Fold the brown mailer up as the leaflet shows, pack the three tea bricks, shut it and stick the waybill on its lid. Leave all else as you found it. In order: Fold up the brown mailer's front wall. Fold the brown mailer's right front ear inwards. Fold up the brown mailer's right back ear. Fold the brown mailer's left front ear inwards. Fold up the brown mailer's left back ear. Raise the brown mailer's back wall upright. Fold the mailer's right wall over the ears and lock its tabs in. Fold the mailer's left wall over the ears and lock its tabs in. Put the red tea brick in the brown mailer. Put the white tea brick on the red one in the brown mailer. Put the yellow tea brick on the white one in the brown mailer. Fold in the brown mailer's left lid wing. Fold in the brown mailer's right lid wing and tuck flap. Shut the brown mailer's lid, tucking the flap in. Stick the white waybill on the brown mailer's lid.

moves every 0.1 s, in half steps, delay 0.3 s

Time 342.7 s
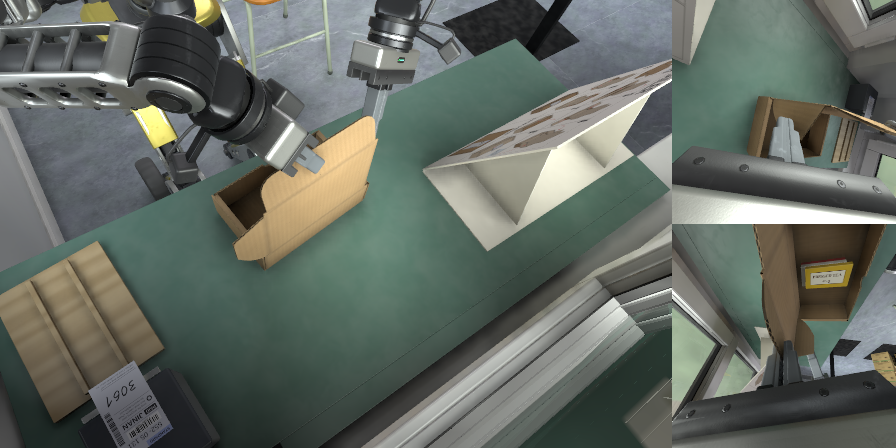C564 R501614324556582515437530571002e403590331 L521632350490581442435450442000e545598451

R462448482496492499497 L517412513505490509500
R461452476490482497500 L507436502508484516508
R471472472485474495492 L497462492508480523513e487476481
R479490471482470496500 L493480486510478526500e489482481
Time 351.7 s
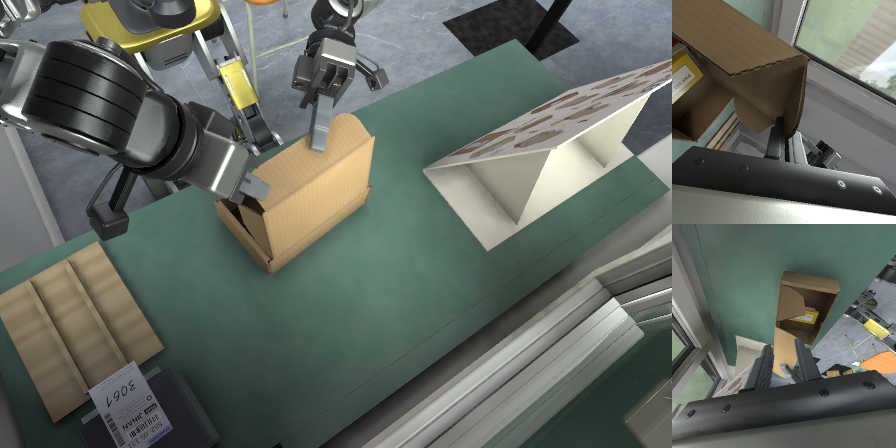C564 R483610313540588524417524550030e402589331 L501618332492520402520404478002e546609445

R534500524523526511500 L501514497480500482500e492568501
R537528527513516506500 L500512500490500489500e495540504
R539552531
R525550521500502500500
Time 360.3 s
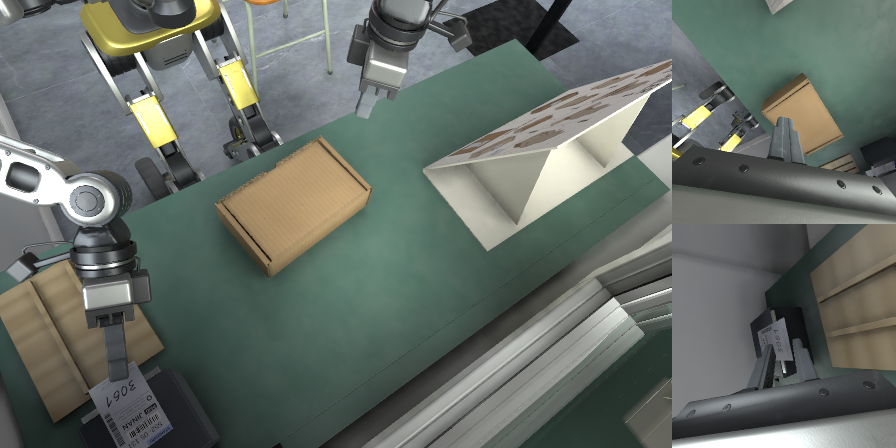C564 R444647263510558419460577550025e372597327 L517623354488599491487490401000e533593426

R502482495497500499487
R502486495
R499502498
hold
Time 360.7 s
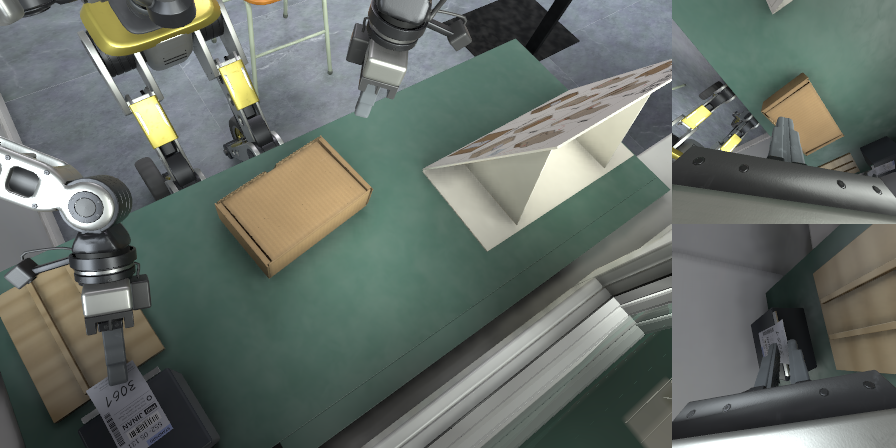C564 R444646262509558419459577550004e372597327 L517622354488599491487490401000e533593426

hold
hold
R502480499e499486504
R506458500e503476508
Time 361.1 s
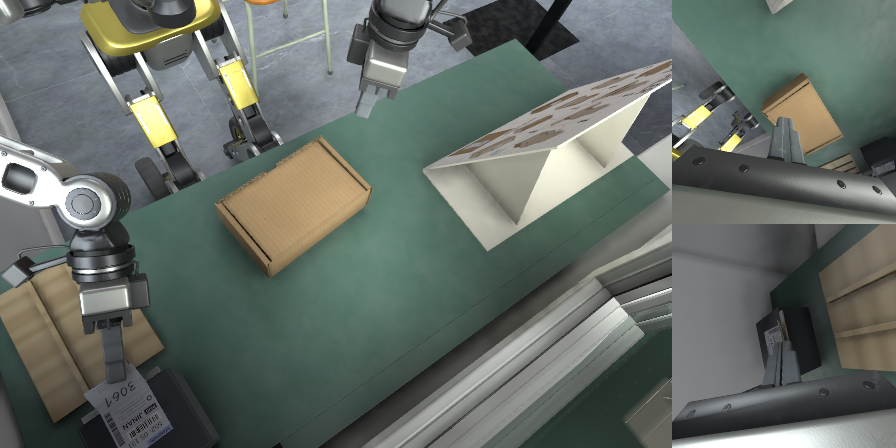C564 R445644261510557418460577549000e372596327 L517622354488599491487490401000e533593426

R511444500
R513446500
R514448497
R518450502
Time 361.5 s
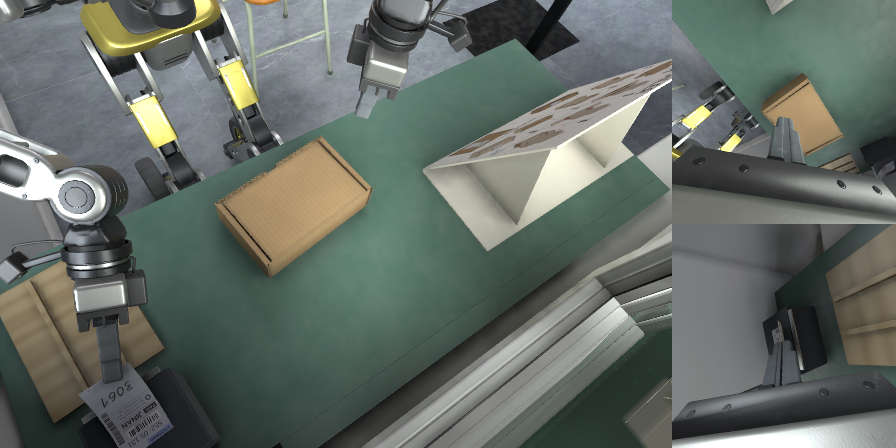C564 R446639261510557419460577549000e373594328 L517623354488599491487490401000e533593425

R530468536
R544486573500498500500
R548494591e528476507
R549496593500498500500e535472508
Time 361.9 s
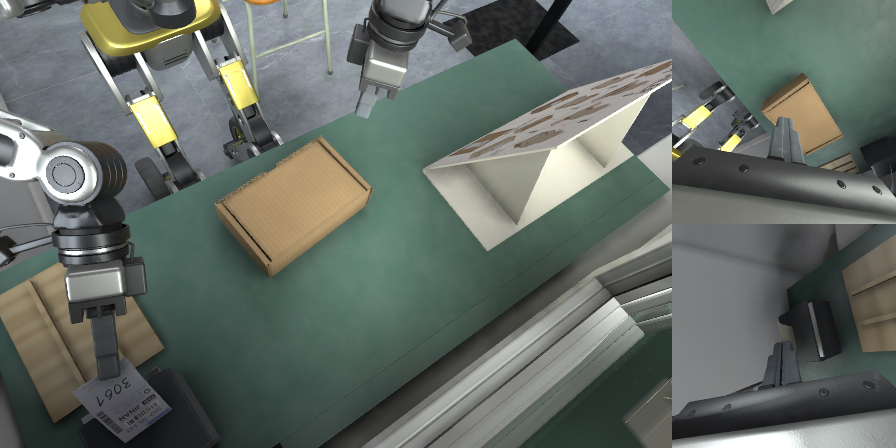C564 R449628262509557419460577549000e375590329 L517622354488599491487490401000e533593425

R550498590
R550496590500498500500
R549496593
R549496593500498500500
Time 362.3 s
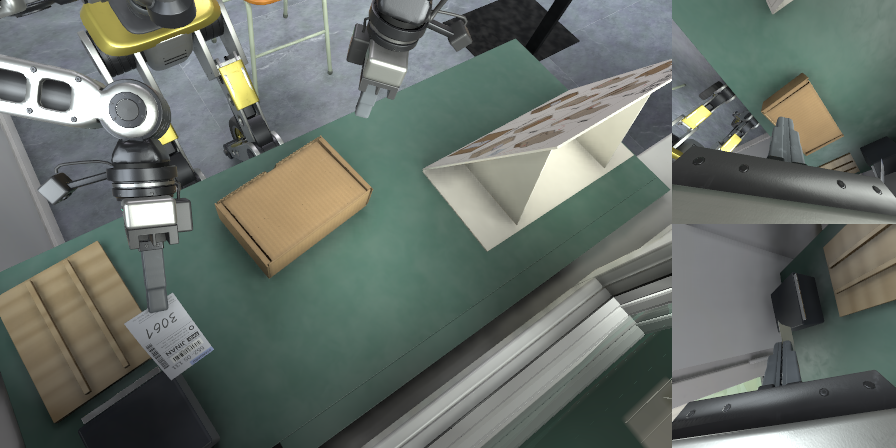C564 R460626282511557419459577549000e381585331 L517622354488599491487490401000e533593425

R550496590
R550496590501498502500e565478525
R551496592e566478529
R551496592500498500500e569482530
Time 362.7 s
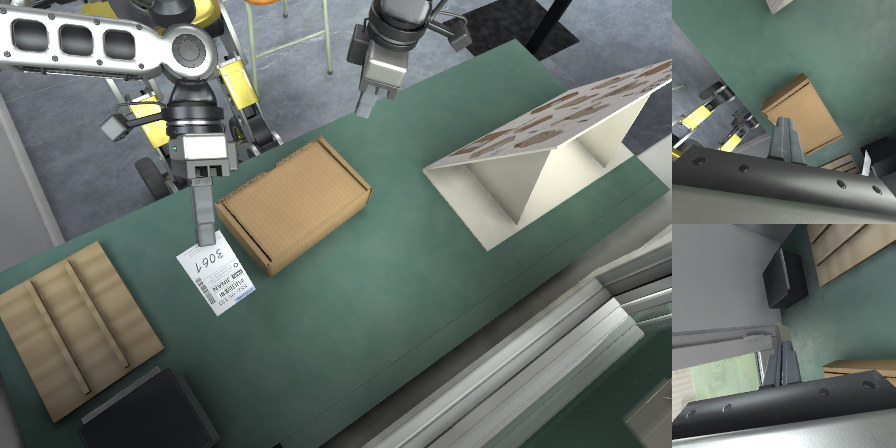C564 R470625302512557419458577548000e392581333 L517622354488599491487490401000e533593426

R548498591e567486533
R547504587502498499500 L496502495
R541530560 L479506471503500501500
R530556530500498500500 L459510445504502505500
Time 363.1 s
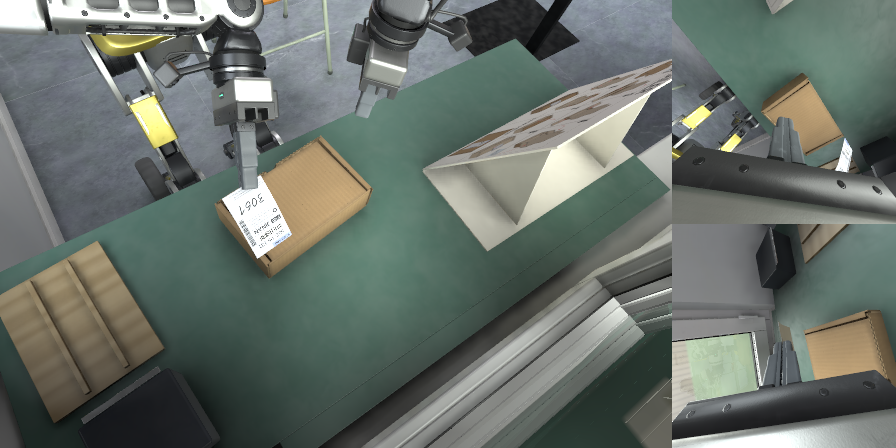C564 R481625322513557419458577547000e407576339 L517622354488599491487490401000e533593426

R516546509 L447514432506502504500
L447514432504500505500
L451512435504500505500
L454510438504502505500
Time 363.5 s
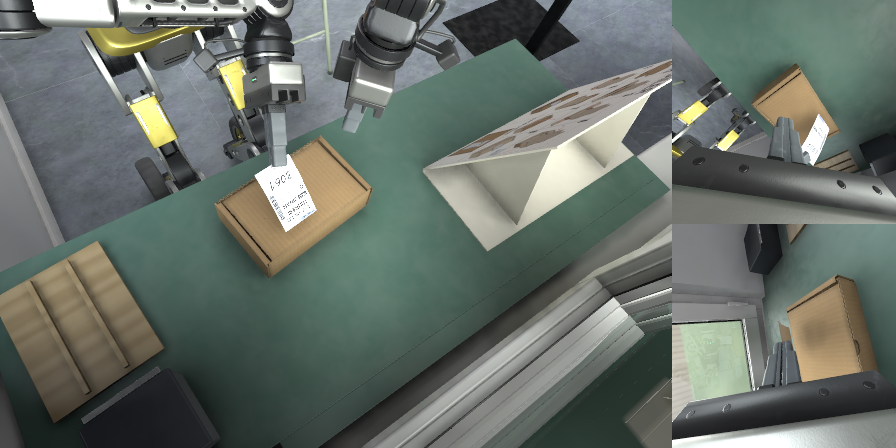C564 R489632333514557419457577547000e420578344 L511624345486599494487492401000e528593419

L468508459
L488504485500500500500
R501500502 L502500499
hold
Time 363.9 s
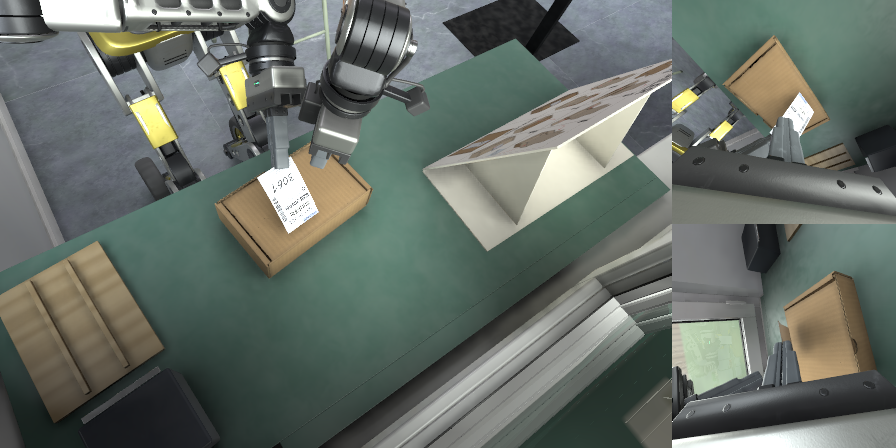C564 R489633334514557419457577547000e421579344 L501626332482598497486495401000e511594403

hold
hold
R497518503 L497518492
R493534509 L494536483
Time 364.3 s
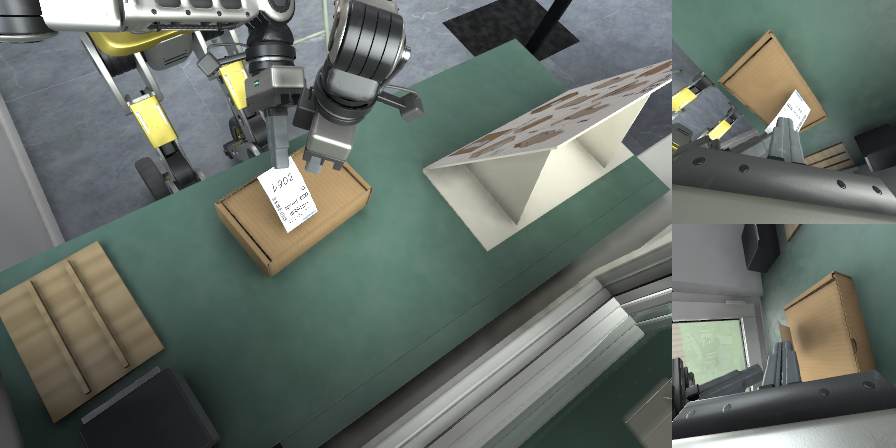C564 R489633334514557419457577547000e421579344 L500627331482598497486495401000e507594402

R491542512500498500500 L491544480500498500500
R491540512 L492542484
R493540511 L492542484
R493540511503498501500 L491542482
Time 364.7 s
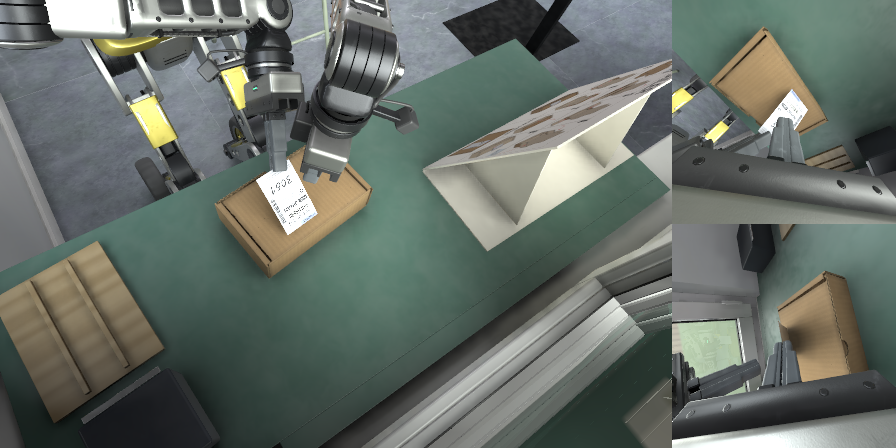C564 R488638335515557419457577547000e422581344 L499632329482598497486495401000e506596400

R493534511 L491542482500498500500
R495526508 L494542483
R498516505 L497540491
L499534496
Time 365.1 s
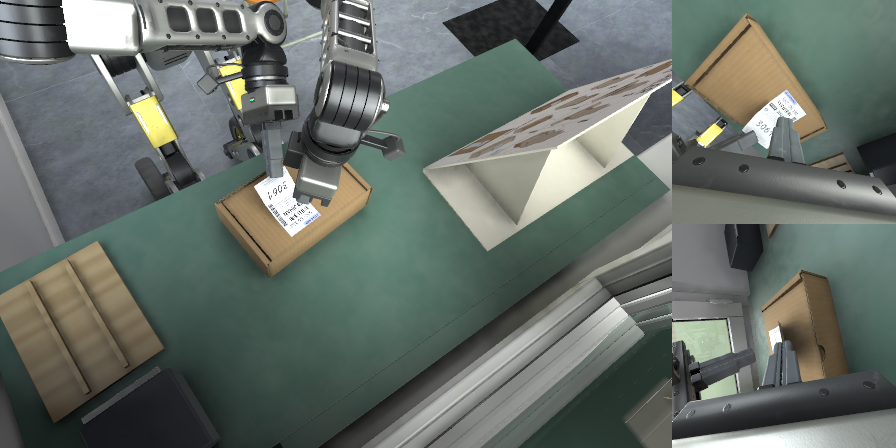C564 R486646337515558420456576547000e424584343 L498641325482598497487495401000e504601398

L502528499e512508504
L501524497
L502518499
L500516500
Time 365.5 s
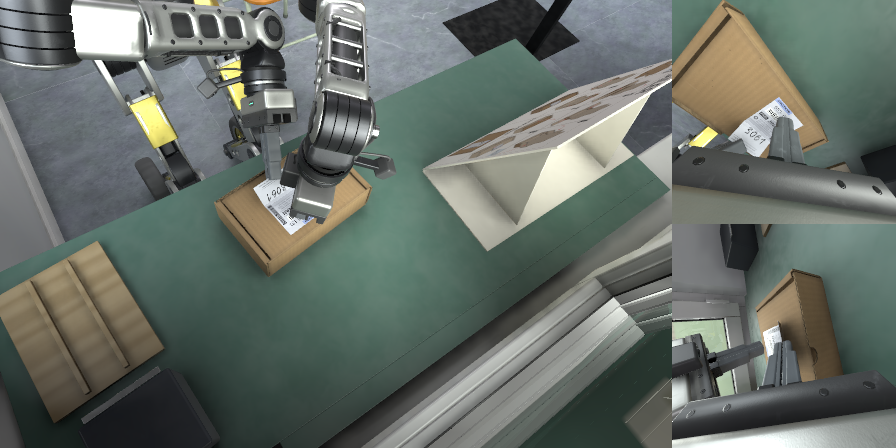C564 R486648338516557420456577546000e425586343 L497649324482598497488495401000e502606396

hold
hold
hold
R500496500501500502516
